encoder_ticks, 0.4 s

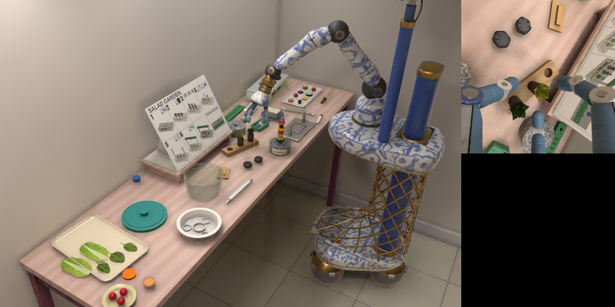R joints -35 31 -1 99 37 30 -4, 495 385 1020, 17 47 -87, 96 11 24, 58, tips 0 -37 146, 32 18 147, -32 18 147. Torso joints 590. Base. Camera -441 2019 2074, 45 -70 -55, -84 -54 0
1648,2401,2034,3177,2466,2392,1998,58,0,-37,146,32,18,147,-32,18,147,590,0,0,2048

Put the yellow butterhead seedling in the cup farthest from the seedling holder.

1671,2466,2046,3122,2474,2387,1975,58,0,-37,146,32,18,147,-32,19,147,590,0,0,2048
